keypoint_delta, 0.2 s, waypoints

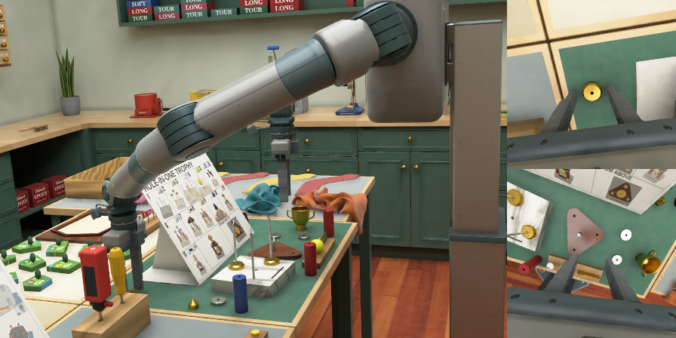R 63 474 1749, 0 100 1, 16 -1 99, 56. L -344 624 1475, 0 100 0, 33 0 94, 62. Base. Camera 642, -1 22 98, 100 6 0

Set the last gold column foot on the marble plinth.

R500500500 L499504499501500501501501501 B500500500
